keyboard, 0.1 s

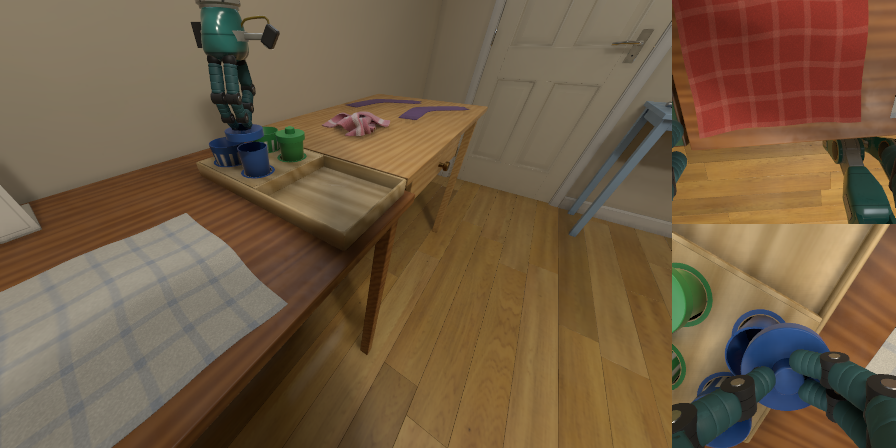R -168 108 449, -1 100 -1, -8 -1 -100, 11, tips 0 -14 144, 12 12 145, -12 17 146. L -418 42 -178, 0 100 0, 71 0 71, 126, tips 0 75 145, 12 -74 147, -12 -74 147. Base. Head -45 38. Camera 260, 0 62 79, 100 0 0

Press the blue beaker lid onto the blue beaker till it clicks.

R> a4 r2 w8 x11 middle 0 -1 0
